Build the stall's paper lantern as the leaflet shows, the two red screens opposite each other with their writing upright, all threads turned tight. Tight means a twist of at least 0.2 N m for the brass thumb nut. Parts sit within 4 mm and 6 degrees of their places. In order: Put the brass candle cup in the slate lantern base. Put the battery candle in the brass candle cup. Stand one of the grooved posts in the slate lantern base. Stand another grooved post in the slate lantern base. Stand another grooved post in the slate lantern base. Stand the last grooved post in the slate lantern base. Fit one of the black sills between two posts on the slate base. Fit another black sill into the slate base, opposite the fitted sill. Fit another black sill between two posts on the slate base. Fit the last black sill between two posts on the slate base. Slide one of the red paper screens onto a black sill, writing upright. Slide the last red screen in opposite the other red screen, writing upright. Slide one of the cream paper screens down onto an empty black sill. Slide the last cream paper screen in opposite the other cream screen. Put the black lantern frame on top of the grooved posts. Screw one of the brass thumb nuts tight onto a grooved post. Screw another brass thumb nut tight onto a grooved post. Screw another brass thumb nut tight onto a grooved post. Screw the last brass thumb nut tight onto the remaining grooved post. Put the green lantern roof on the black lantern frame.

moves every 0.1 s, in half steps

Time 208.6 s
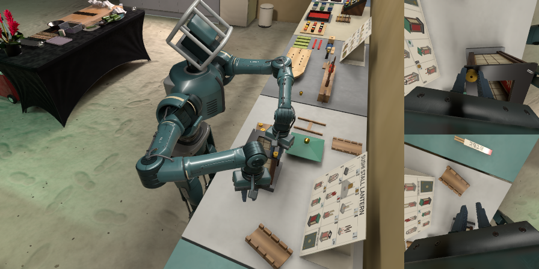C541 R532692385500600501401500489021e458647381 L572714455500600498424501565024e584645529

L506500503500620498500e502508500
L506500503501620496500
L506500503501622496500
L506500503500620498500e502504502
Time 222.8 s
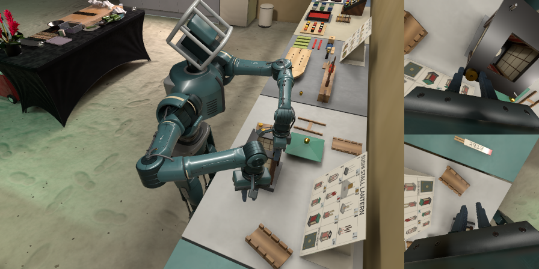C541 R532691385500600501401500489021e458647381 L573715455501600499516501599035e585648529

L500500500500384500500
L500500500498386502500e498486500
L500500500498386502500
L500500502500386500500
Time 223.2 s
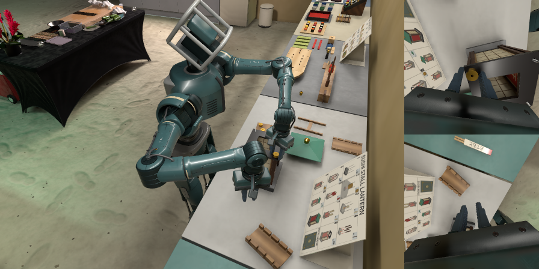C541 R532691385500600501401500489021e458647381 L573714455501600498429502571035e585646529

L500502500500384500500
L500500500500386502500e496486497
L500502500500386502500
L500500498500386500500
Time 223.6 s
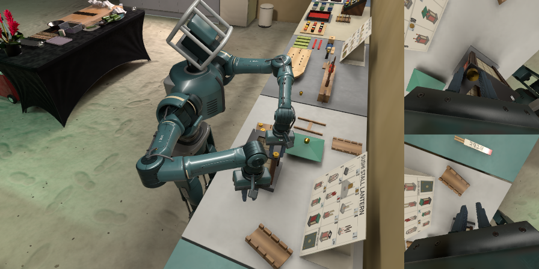C541 R532691385500600501401500489021e458647381 L573715456500600499400500495035e584644529

L500500498500386500500e494486497
L500500500500384500500
L500502500500384500500
L500500500498410500465e496486499
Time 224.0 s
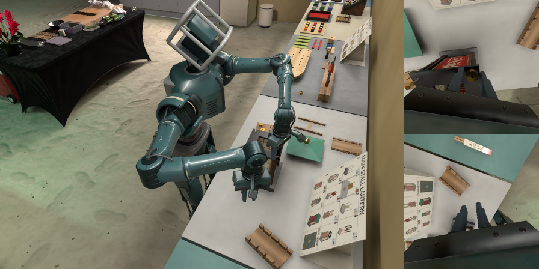C541 R532691385500600501401500489021e458647381 L573714456501600499437500422035e583641528

L500500500498456500500
L500502500500488500500
hold
hold
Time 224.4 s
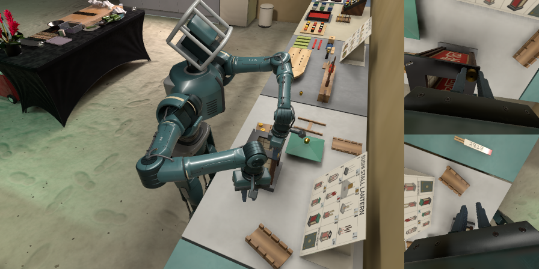C541 R532691385500600501401500489021e458647381 L573714455501600498454499411024e582640528

hold
L502502502500526500500
L502502502500570500500
L502502502502604500500e505512505
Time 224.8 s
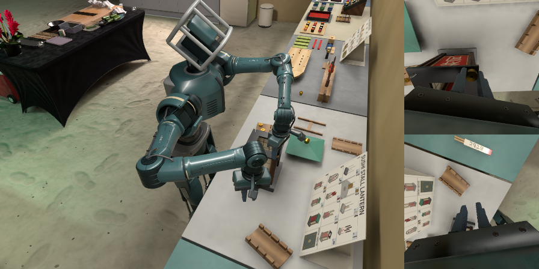C541 R532691385500600501401500489021e458647381 L573714455500600498428499430024e583641528

L502502502502614498500
L502502502500616498500
L502502502500616498500e504514501
L504502503502616498500
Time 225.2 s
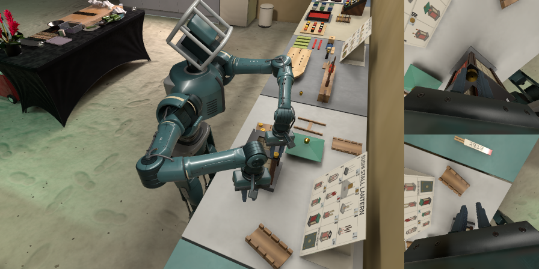C541 R532692385500600501401500489021e458647381 L573714455500600498400500507024e584644529

L504502503502616498500e502510500
L504502503500616498500
L504502503500616498500e502508500
L504502503500616498500
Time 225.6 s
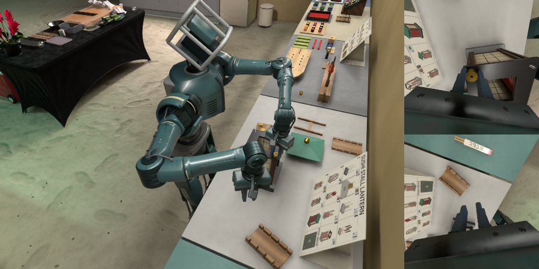C541 R532691385500600501401500489021e458647381 L573714455500600499430501572024e585647529

L504502503500616498500
L504502503500616498500e502510500
L504502503498618498500
L504502501498616498500e502504502
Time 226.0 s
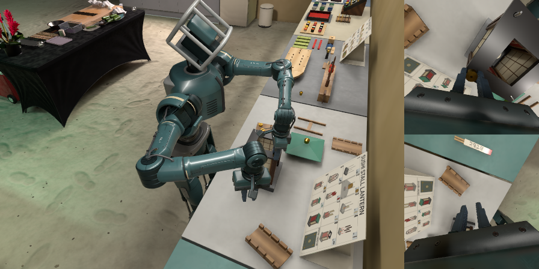C541 R532691385500600501401500489021e458647381 L573715455500600499518501598024e585649529

L504502501500616498500
L504502501500616498500
L504502501498616498500e502506500
L504502501498616498500
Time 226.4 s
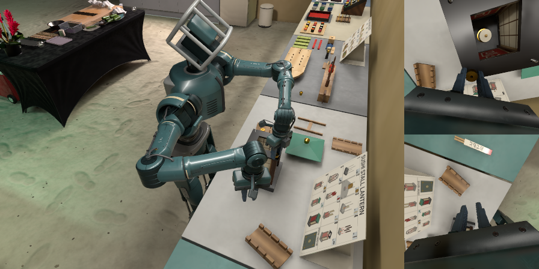C541 R532691385500600501401500489021e458647381 L573715455500600499579501562024e585650529

L504502501500616498500
L504502501500590498500e500502500
L504502501500544498500
L504502501500512498500
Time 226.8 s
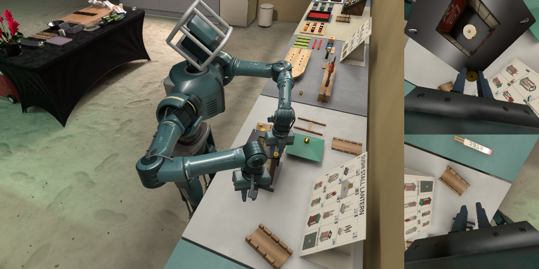C541 R532691385500600501401500489021e458647381 L573715455500600499600500504024e585651530

hold
hold
L502502500500500498511
hold
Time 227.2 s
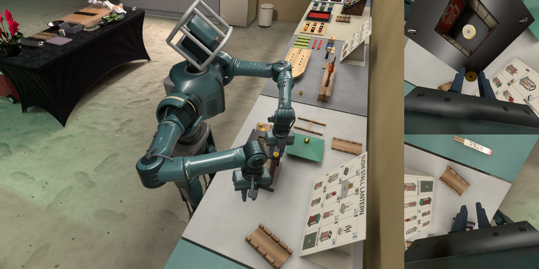C541 R532691385500600501401500489021e458647381 L573715456501600499600500504034e585651530

hold
hold
L500502500500474500500
L500500500500430500500
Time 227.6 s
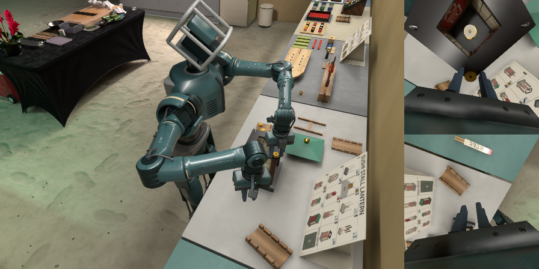C541 R532691385500600501401500489021e458647381 L573715456501600499599499510035e585651530

L500500498498398500500
L498500498498386500500e498490498
L500500500500384500500
L500500500500386502500
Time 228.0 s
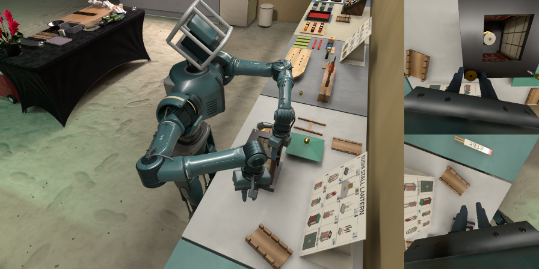C541 R532691385500600501401500489021e458647381 L573715455501600499554500584035e585650529

L500500500500386502500e500494502
L500500500500386500500
L500500500500386500500e497488495
L500500500500386500500
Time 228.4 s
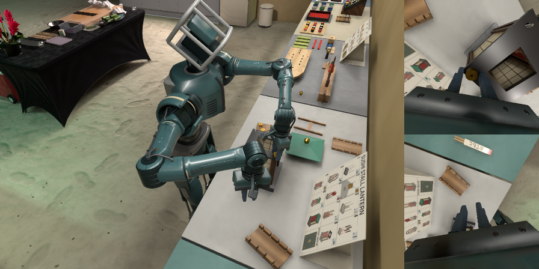C541 R532691385500600501401500489021e458647381 L573715455500600499474501597035e585648529

L498500500500384500500
L500500500500386500500e498490500
L500500500498386500500
L500502500498386500500e498486502
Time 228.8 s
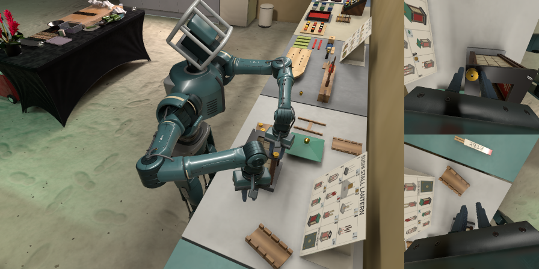C541 R532691385500600501401500489021e458647381 L573714456501600499411502546035e584646529

L500502500500386502500
L498502498500386502500e495486495
L500502498500386500500
L498500500500386500500
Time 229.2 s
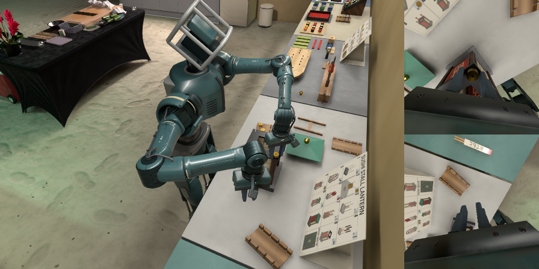C541 R532691385500600501401500489021e458647381 L573714456501600499407500464035e584643529

L500500498498386500500e496486499
L500502498498386500500
L500502500500410502465
L500502500500454500500
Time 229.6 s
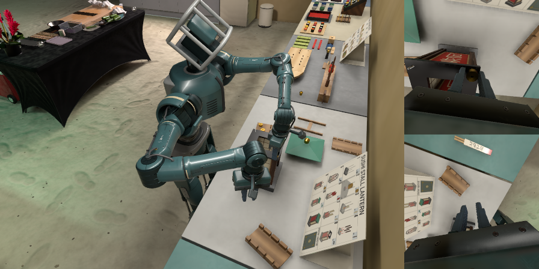C541 R532691385500600501401500489021e458647381 L573715455500600499452499412026e583641528

L502502500500486500500
Le498492500
hold
hold
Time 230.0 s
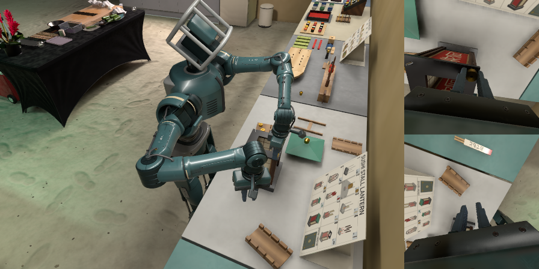C541 R532691385500600501401500489021e458647381 L573714455500600499454499411024e583640528

L502500502500526500500
L502500502500568500500
L502500502500598498500e506516503
L502502502500608498500
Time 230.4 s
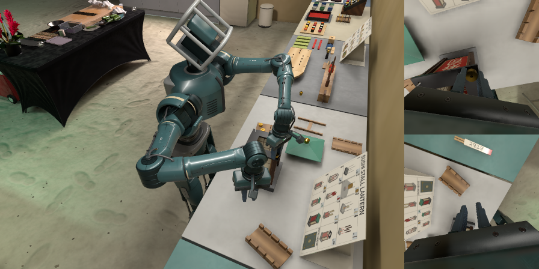C541 R532692385500600501401500489021e458647381 L573715455500600498417499445024e583642528

L502502502500610498500e504510503
L502500502500610498500
L504500503500610498500
L504500503500610498500e502510498
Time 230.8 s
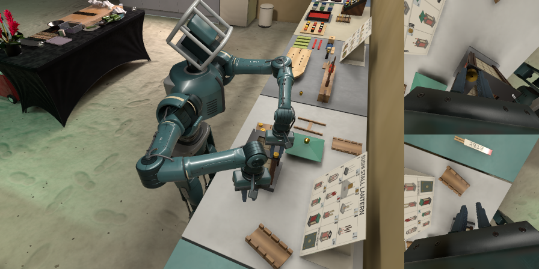C541 R532691385500600501401500489021e458647381 L573715455500600498401500511024e584645529

L504500503500608498500
L504500503500608498500e502508500
L504500503500610498500
L504500503500610498500e502506502
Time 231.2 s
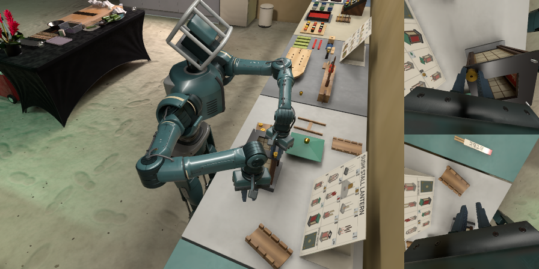C541 R532691385500600501401500489021e458647381 L573715455500600499445501584024e585647529

L504500501500612498500
L502502500500612498500
L498502500500612498500e500506498
L498502502500610498500
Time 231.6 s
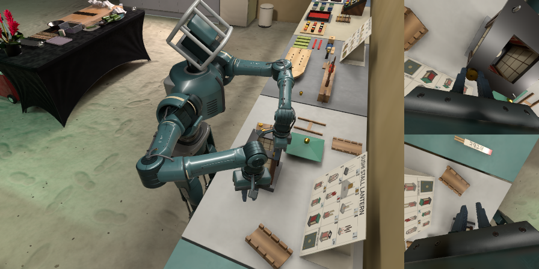C541 R532691385500600501401500489021e458647381 L573715455501600499522501598025e585649529

L500502502500588500500
L502500502500546500500
L502500502
hold
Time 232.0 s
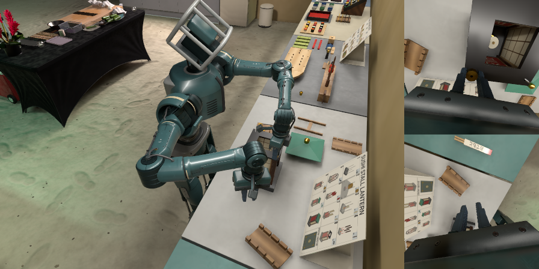C541 R532691385500600501401500489021e458647381 L573715455501600499549501587025e585650529

hold
L502500502500516500500
L502500502500530500500e500498500
L502502502500524500500
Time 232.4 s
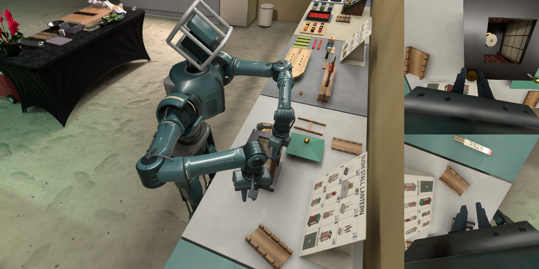C541 R532692385500600501401500489021e458647381 L573715455500600499560501580024e585650529

hold
hold
L502500502500514500500
L502500502500530500500
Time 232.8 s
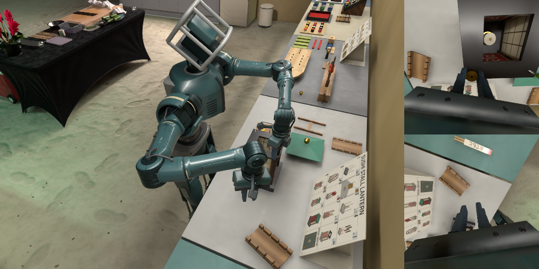C541 R532691385500600501401500489021e458647381 L573715455500600499567501575024e585650529

L504500501500544500500
L504500501500550500500e500498500
L502502502500548498500
L502500502500538498500
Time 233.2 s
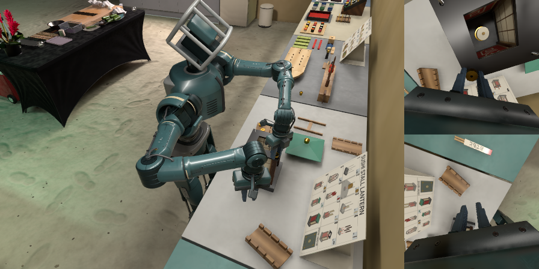C541 R532691385500600501401500489021e458647381 L573715455501600499587500550025e585650529

L502500502500522500500
L502500502500510500500
hold
hold
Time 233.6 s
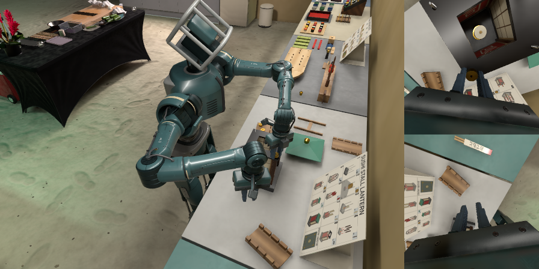C541 R532691385500600501401500489021e458647381 L573715455500600498590500543025e585651529

L502500502500512500500
L502500502500524500500
L502500502500534500500
L502502502500538500500
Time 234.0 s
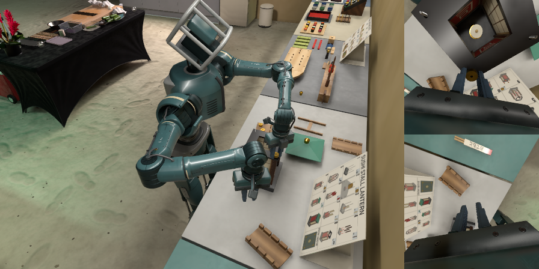C541 R532691385500600501401500489021e458647381 L573715455500600498595500530025e585651530

L504502503500536498500
L504500501500530498500
L504500501500518500500
hold
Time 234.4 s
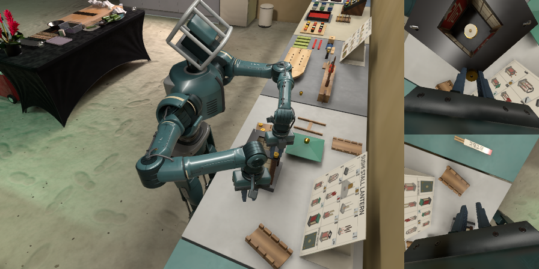C541 R532691385500600501401500489021e458647381 L573715455500600498600500509024e586652530

hold
L504502503502512498500e498494498
L504502503502522498500
L504502501500516500500
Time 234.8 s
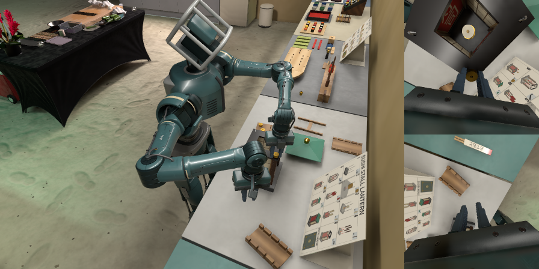C541 R532691385500600501401500489021e458647381 L573715455500600499600500500024e585651530

L504502501500508500500
hold
hold
L502500500500500498518
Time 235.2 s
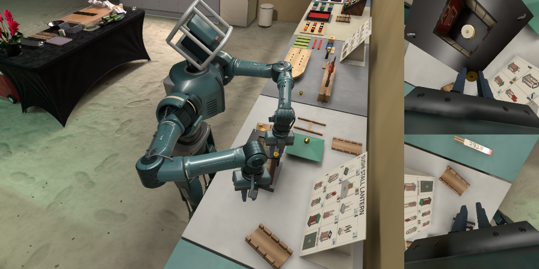C541 R532691385500600501401500489021e458647381 L573715455500600499600500499024e585652530

hold
hold
hold
L500498500
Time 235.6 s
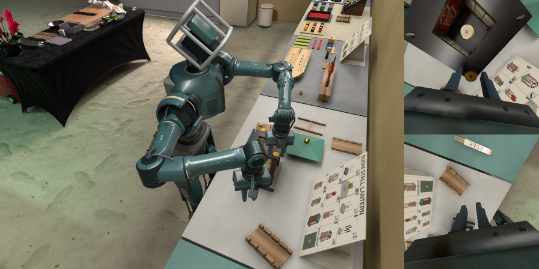C541 R532691385500600501401500489021e458647381 L573715455501600499600499498042e585651530

L500478500
L499456504500498500504
L500448520500482500500
L501452541500464500500e511466541
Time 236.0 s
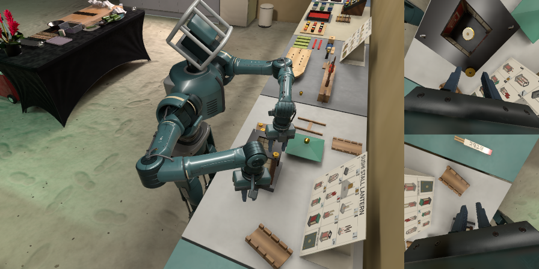C541 R532691385500600501401500489021e458647381 L573706458501600499600499507046e586648532

L501466559500446500500e514466555
L501478571500436500500
L501486573500432500500
L500486575500432500500
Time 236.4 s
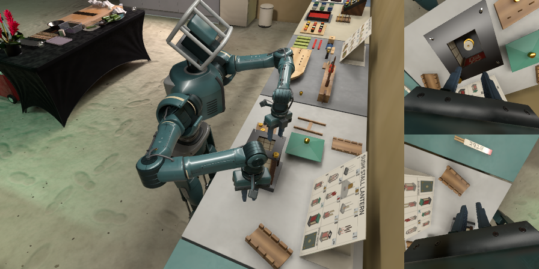C541 R532691385500600501401500489021e458647381 L573701473501600499586500551046e589642545

L500488575500434500500
L500492575502432500500e505484572
L503500574502432500500e501486569
L503508574500432500500e499492571
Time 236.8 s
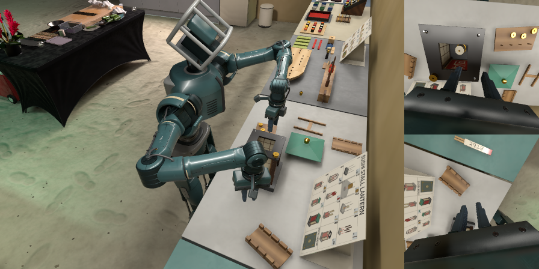C541 R532691385500600501401500489021e458647381 L573700489502600499551500586046e590639560

L501516573500432500500
L502524576502432500500
L502534576502432500500
L501542573500432500500
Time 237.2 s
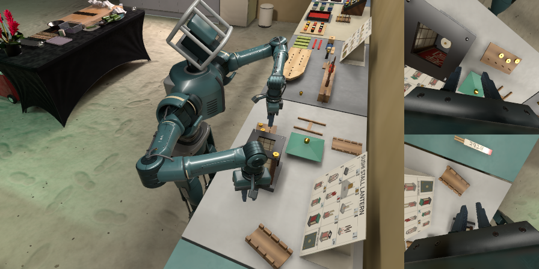C541 R532691385500600501401500489021e458647381 L574705503501600500510500599046e590641576

L501552573500432500500
L503560574500432500500e483526570
L502568576500432500500e479530571
L501574573500432500500e476538573
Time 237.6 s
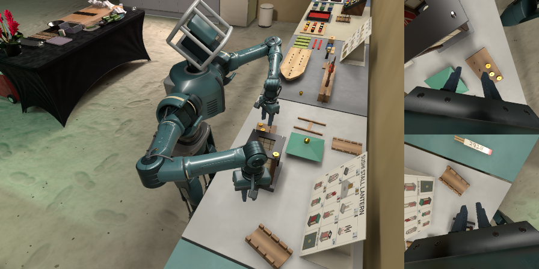C541 R532691385500600501401500489021e458647381 L574719521501600500455500589046e586647591

L501580573500432500500e472544572
L501584573500432500500e467542569
L501586573500432500500
L501586569500434500500
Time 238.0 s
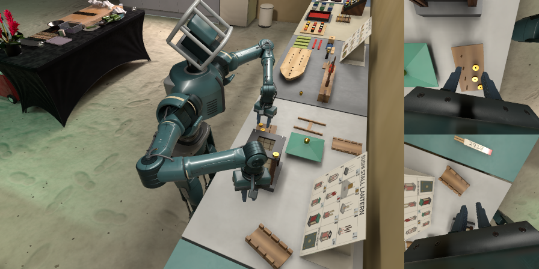C541 R532692385500600501401500489021e458647381 L574735535501600500422500562046e579657606

L503592560500444500500
L503596547500456500500
L501582529500474500500
L500560510
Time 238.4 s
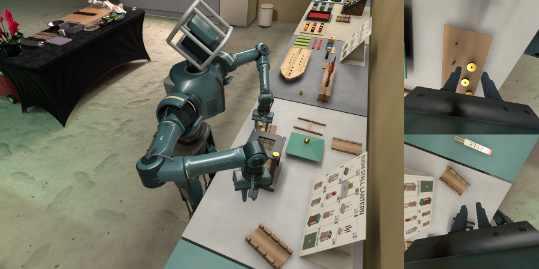C541 R532691385500600501401500489021e458647381 L574756545500600500405500533046e575664611

L500532502
L502510500
hold
hold
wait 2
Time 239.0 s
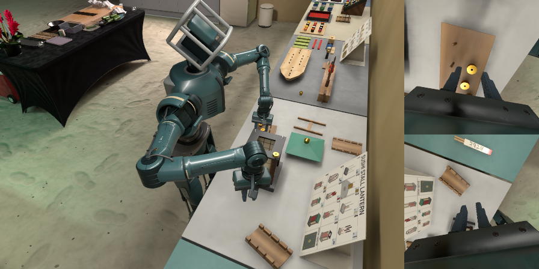C541 R532691385500600501401500489021e458647381 L574758545500600500406500533046e575666610

L500514500498498500500
L498528498
L498536500498498500500
L500534498e510506488
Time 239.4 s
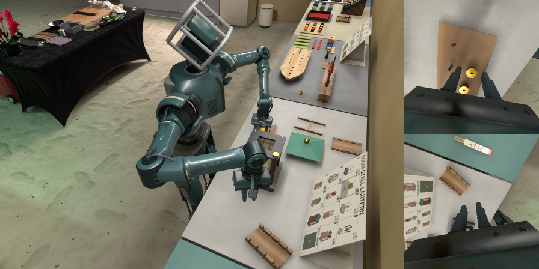C541 R532691385500600501401500489021e458647381 L574763545500600499405501532046e576668609

L500522500e508504487
hold
hold
L500500500500500500460
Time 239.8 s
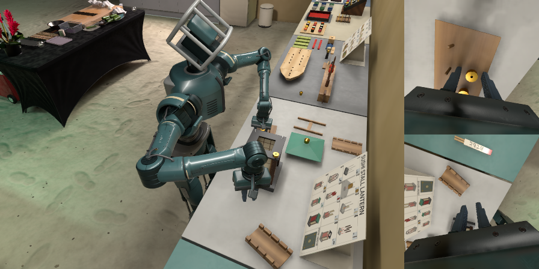C541 R532691385500600501401500489021e458647381 L574766545500600499405501532046e577669608

L500500500500500500460
L500500500500500500460
hold
hold
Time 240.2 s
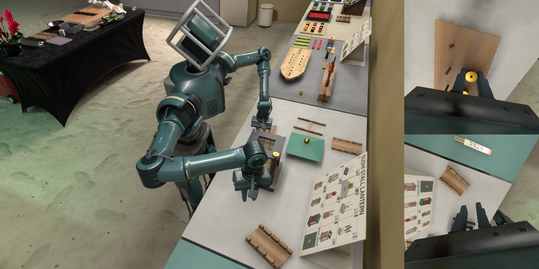C541 R532691385500600501401500489021e458647381 L574766545500600499405501532024e577669608

hold
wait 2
L500474500
L500446500
L499418496500496500500
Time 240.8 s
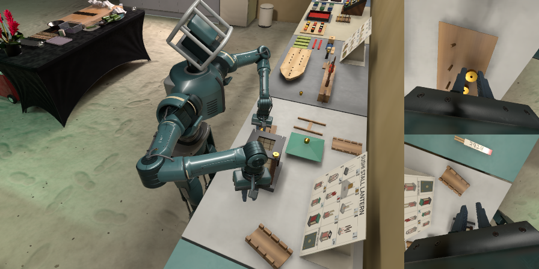C541 R532691385500600501401500489021e458647381 L574760545501600499405501532024e575666610

L500400490502490502500
L501388472502476502500
Re500500500 L503388452502462500500e520462479
L504396436500452500500e535460456
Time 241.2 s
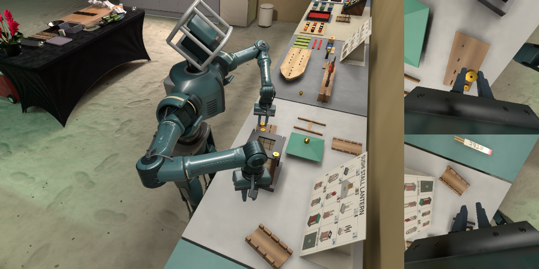C541 R532691385500600501401500489021e458647381 L575738539500600499401501515024e575659611

L503400427500446500500e541456443
L498404420500440502500
L493410415500438502500
L486418410500436500500
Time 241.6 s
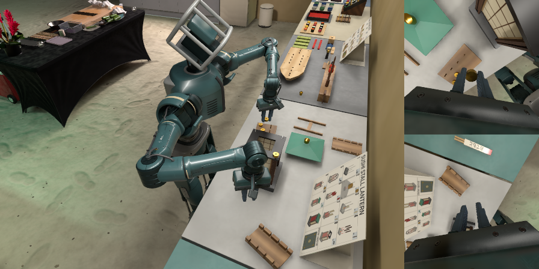C541 R532691385500600500401500489021e458647381 L575717523500600499404500473024e584650597

L481428407500434500500
L473440405500432500500
L466452408500432500500e517456399
L458464409498432500500e507458396
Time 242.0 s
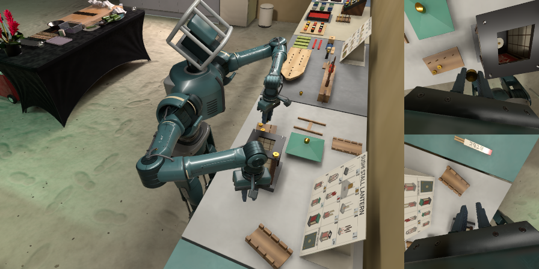C541 R532691385500600500401500489021e458647381 L569704503500600500428500431024e590641575

L450474407498432500500e500464392
L441488410498432500500
L435498413498432500500
L430506418498434500500
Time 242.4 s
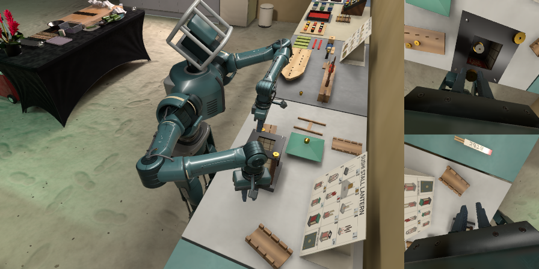C541 R532691385500600500401500489021e458647381 L557701483500600499469499405024e588635551

L431510422498438500500
L442512438498450500500
L457512456498462500500
L480506478498480500500
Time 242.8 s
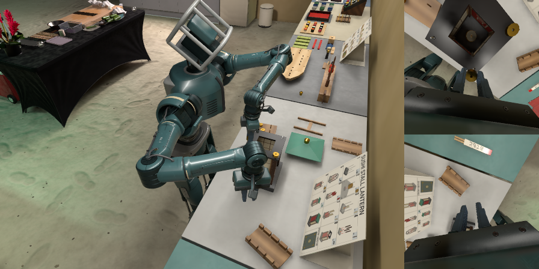C541 R532691385500600501401500489021e458647381 L544703470501600499507499400024e583633533

L495502493
hold
L500500500
L500502500
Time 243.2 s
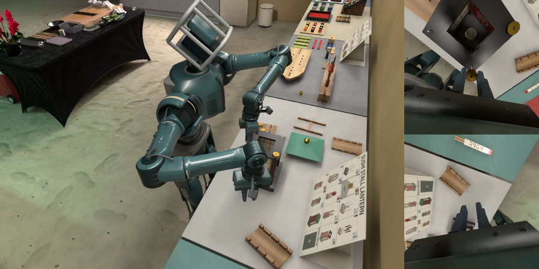C541 R532691385500600501401500489021e458647381 L544703469501600498509498400024e582633532

L500516500e498500498
L500530498
L498532498
L498528500
